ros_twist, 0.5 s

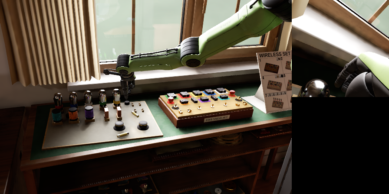R 373 -690 66, -6 -4 -100, -38 -92 6, 31, tips 15 24 124, 24 70 125, 6 70 125, -10 40 66. Base. Camera 652 377 569, -30 -85 -43, -95 32 3

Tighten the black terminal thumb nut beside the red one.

twist: {linear: {x: 0.001, y: 0.001, z: -0.071}, angular: {x: 0.08, y: -0.12, z: -0.01}}
gripper: {position: 0.018}
thumb: {thumb_x: 0.000, thumb_y: 0.009, thumb_z: 0.000}
index: {index_x: 0.000, index_y: -0.022, index_z: 0.000}
middle: {middle_x: 0.000, middle_y: -0.019, middle_z: 0.000}
ring: {ring_x: 0.000, ring_y: 0.000, ring_z: 0.000}
cmd_vel: {linear: {x: 0.000, y: 0.000}, angular: {z: 0.000}}
